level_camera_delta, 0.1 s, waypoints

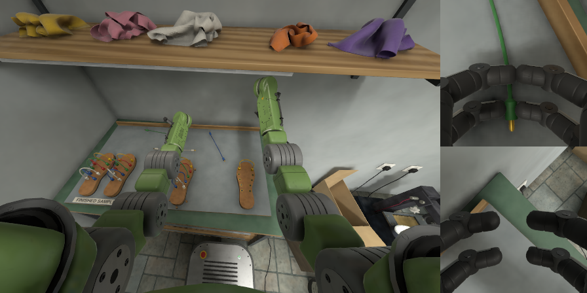R 264 548 624, 32 91 27, 65 0 -76, 21, tips 19 -18 131, 18 19 131, -18 19 130, -18 -19 130. L -306 700 654, -46 80 38, 51 -11 86, 0, tips 19 8 130, 18 -5 130, -18 -14 130, -18 9 130. Base. Camera 727, 0 79 62, 100 0 0

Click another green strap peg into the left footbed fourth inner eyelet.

R500500500500500500499t500500500i500500500m500500501r500500500 L511491499500500500500t500498499i500504498m500503498r500497499 B500500500
